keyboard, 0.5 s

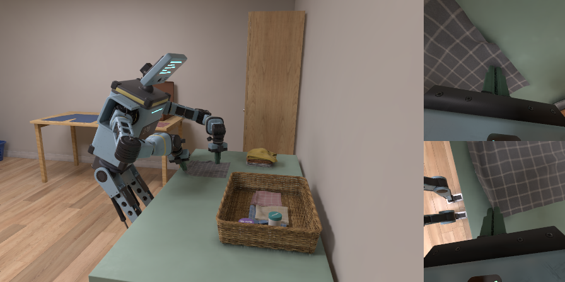R -146 584 1624, 27 87 42, 96 -21 -20, 2. L 43 607 1810, -1 100 -1, 90 1 44, 3. Base. Camera 622, 0 25 97, 100 -1 0

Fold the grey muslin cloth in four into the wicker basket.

R> x2 L> a18 r32 w5 e6 l1 z12
